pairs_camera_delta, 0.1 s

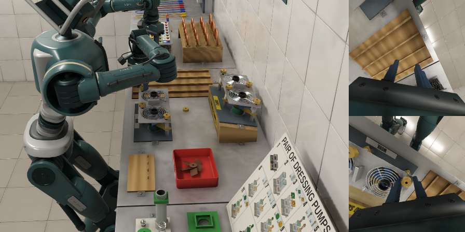R -131 -123 1865, 1 87 50, -73 -33 59, 32. L -100 -301 2023, 0 86 51, -75 -34 57, 42. Base. Camera 942, 0 -86 -51

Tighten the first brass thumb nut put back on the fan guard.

R: position x=+0 y=+0 z=+0 rotation rx=-0.5 ry=-24.5 rz=-14.5
